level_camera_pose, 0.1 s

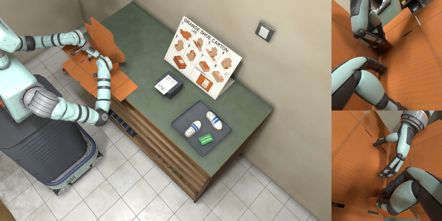R -285 1463 1059, 22 97 10, -35 -2 94, 0, tips 11 24 104, 17 32 102, 4 34 102. L -369 1489 1125, 2 100 -1, -97 3 25, 81, tips 12 8 103, 18 -89 104, 3 -91 105. Base. Camera 1503, 3 88 47, 100 -4 0
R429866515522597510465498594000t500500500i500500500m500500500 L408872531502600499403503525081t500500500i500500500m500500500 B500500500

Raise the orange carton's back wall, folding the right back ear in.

R430868515522597510465498594000t508527489i497486490m501492494 L407869531501600497403502523061t500485502i500514501m500511500
